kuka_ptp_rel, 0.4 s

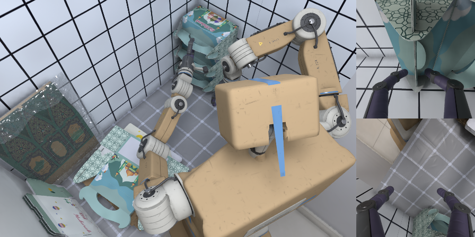R joints 125 17 -110 113 -70 27 129, 336 -156 942, -5 -2 -100, 56 82 -5, 95, tips 0 -56 146, 0 55 147. L joints 53 -10 -54 64 8 -17 34, 620 -142 1035, 78 -62 4, 1 -5 -100, 35, tips 0 27 145, 0 -24 146. Torso joints 440. Base. Camera -151 287 1850, 49 -22 -85, -44 -90 -3

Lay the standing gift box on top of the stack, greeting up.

R: GRIP(94.3)
L: PTP_REL {A1 -0.78, A2 1.01, A3 -0.11, A4 2.38, A5 0.06, A6 -1.09, A7 -0.21}
L: GRIP(40.7)
